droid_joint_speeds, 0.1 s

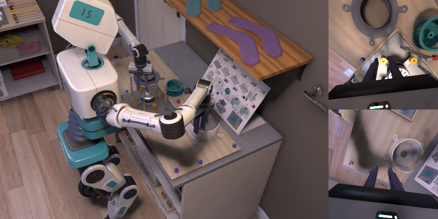R joints 123 59 -124 103 -75 82 112, 448 -330 945, 0 0 -100, 96 28 0, 37. L joints 111 40 -121 122 -85 68 -49, 370 162 862, 0 0 -100, 80 -59 0, 37. Torso joints 332. Base. Camera -227 -1247 2142, 34 64 -69, 89 -46 0

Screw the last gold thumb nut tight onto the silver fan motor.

[0.00, 0.00, 0.00, 0.00, 0.00, 0.00, 0.00, 0.71, 0.08, -0.02, -0.10, 0.03, 0.00, -0.09, 2.22, 0.71, 0.001, 0.000, 0.000, 0.00]
